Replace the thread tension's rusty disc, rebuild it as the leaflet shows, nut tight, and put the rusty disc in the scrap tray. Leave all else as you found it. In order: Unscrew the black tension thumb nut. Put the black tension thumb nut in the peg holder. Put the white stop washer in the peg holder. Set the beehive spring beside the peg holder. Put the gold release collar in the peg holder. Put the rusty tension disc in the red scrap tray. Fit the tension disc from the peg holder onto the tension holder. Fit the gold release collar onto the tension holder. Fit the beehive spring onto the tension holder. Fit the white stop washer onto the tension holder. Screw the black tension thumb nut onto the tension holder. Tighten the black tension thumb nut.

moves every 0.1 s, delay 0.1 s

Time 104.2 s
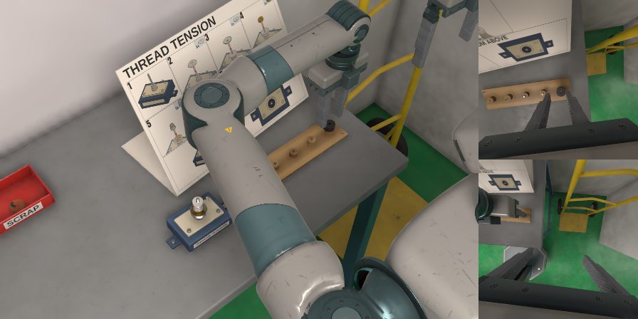C552 R607715493500600500581500559128e686674489 L554760485500600499577501564039e492692426

L501519501
L500514499
hold
hold
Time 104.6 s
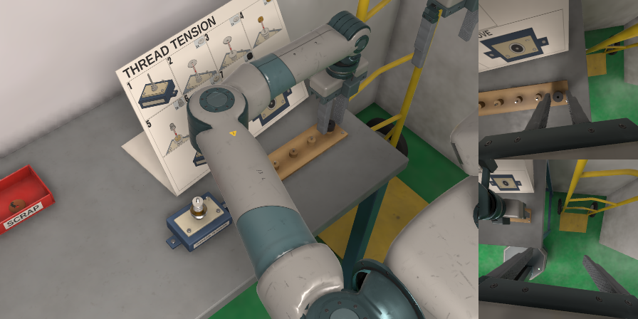C552 R606715493500600500581500559128e686675489 L555766486500600500577500564039e494696427

hold
hold
L500499499500500500461
hold
hold
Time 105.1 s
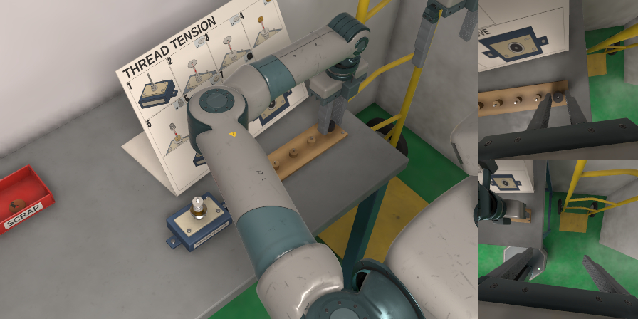C552 R606715493500600500581500559128e686675489 L555767486500600500577500564025e494696427

hold
L499495499500498500500
L499488499500494500500
L498480497500489500500
L496475495500483500500
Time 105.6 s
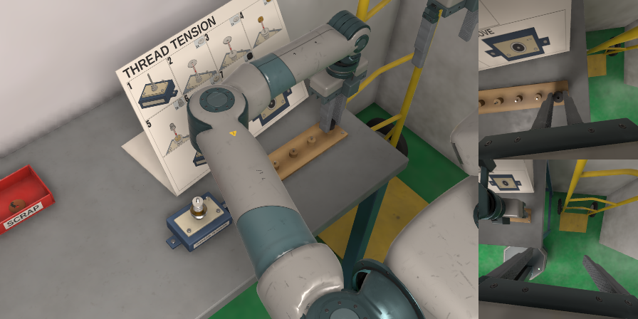C552 R606715493500600500581500559128e686675489 L555765486500600500574501567024e494696427

L488475488501479500500
L476476478500477500500
L464480468500476500500e458489480
L456483461500476499500e449490472
